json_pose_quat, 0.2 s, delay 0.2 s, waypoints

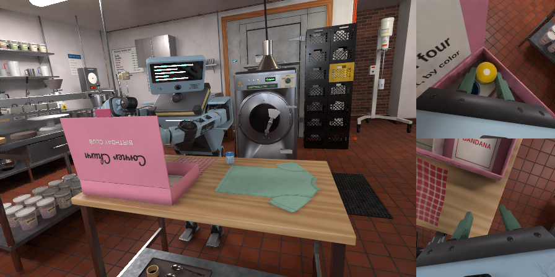R 421 -162 151, 17 11 -98, 54 -84 0, 60. L 732 -126 64, 37 -53 -76, -81 -58 0, 41. Base. Camera 1428 714 436, -90 -38 -24, -37 93 -7
{"right": {"position": [0.421, -0.162, 0.151], "rotation": [0.029, -0.955, -0.277, -0.100], "gripper": 0.060}, "left": {"position": [0.732, -0.126, 0.064], "rotation": [0.158, 0.836, -0.429, 0.305], "gripper": 0.041}, "base": [0.000, 0.000, 0.000]}

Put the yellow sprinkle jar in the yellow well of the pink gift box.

{"left": {"position": [0.732, -0.125, 0.062], "rotation": [0.155, 0.837, -0.425, 0.307], "gripper": 0.032}}
